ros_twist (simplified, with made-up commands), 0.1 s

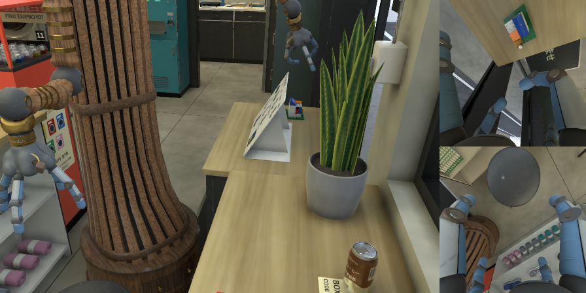R 444 -499 899, 12 0 -99, -70 -71 -8, 195, tips 0 -110 179, 109 0 179, 0 109 179, -109 0 179. L 245 889 1038, 7 38 -92, -53 -77 -36, 44, tips 0 31 163, 145 0 158, 0 -32 163, -143 0 160. Base. Camera 1375 -673 1487, -67 59 -45, 66 75 0

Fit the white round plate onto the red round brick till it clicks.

finished: true
